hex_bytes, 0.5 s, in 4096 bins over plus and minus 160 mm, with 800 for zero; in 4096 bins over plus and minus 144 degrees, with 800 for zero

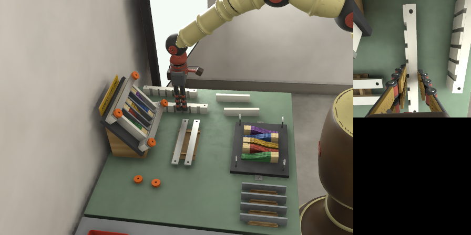R -59 983 1229, 0 100 0, 17 0 99, 22. Base. Camera 1022, -6 65 76, 100 8 0

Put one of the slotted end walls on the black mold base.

7127704DE80480389BE84800800800
